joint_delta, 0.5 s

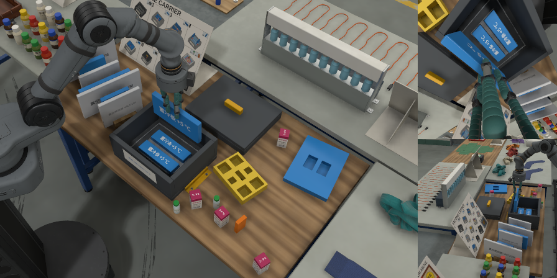R joints -19 12 36 97 -15 54 53, 597 97 210, 0 -1 -100, -87 -50 0, 31. Torso joints 814. Base. Camera 376 -831 1345, 21 55 -81, 94 -33 2

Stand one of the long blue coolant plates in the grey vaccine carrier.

R491516600528551344532492 B500500500
